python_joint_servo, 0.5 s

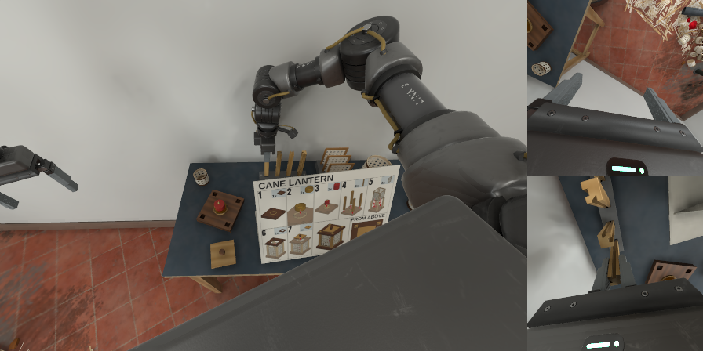R joints 95 25 -121 84 -62 7 82, 576 -245 137, 0 0 -100, -93 37 0, 15. L joints 121 38 -127 99 -70 21 145, 540 340 311, 0 0 -100, 2 100 0, 110. Torso joints 785. Base. Camera 118 -30 712, 54 -24 -81, -40 -92 0
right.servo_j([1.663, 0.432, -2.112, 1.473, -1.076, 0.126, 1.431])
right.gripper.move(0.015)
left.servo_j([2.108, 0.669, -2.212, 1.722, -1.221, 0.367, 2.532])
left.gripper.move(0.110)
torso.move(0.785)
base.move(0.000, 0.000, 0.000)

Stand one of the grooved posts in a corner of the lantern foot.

right.servo_j([1.754, 0.307, -2.014, 1.591, -1.176, 0.168, 1.738])
right.gripper.move(0.000)
left.servo_j([2.112, 0.668, -2.211, 1.721, -1.224, 0.371, 2.531])
torso.move(0.783)
